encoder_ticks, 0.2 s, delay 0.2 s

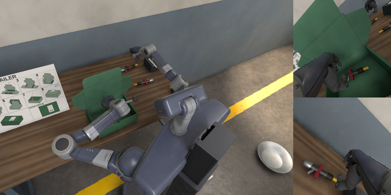R joints 41 78 -52 44 48 -54 6, 739 -443 87, 24 -5 -97, 95 -19 25, 28, tips 17 17 106, 16 77 107, 6 44 74, -10 40 66, -22 39 59. L joints 24 91 -78 116 49 -89 75, 464 9 119, 20 -4 -98, -96 21 -20, 16, tips 17 -25 106, 17 -69 107, 6 -44 74, -10 -40 66, -21 -39 59. Torso joints 425. Base. Camera -138 461 1085, 40 -52 -75, -72 -69 9
2512,2934,1456,2550,2596,1429,2116,28,17,17,106,16,77,107,6,44,74,-10,40,66,-22,39,59,2326,3084,1165,3366,2600,1033,2903,16,17,-25,106,17,-69,107,6,-44,74,-10,-40,66,-21,-39,59,425,0,0,2048

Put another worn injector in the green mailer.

2488,2867,1434,2571,2528,1476,2182,28,17,17,106,16,77,107,6,44,74,-10,40,66,-21,39,60,2326,3084,1165,3366,2600,1032,2903,17,17,-25,106,17,-69,107,6,-44,75,-10,-40,66,-21,-39,59,425,0,0,2048
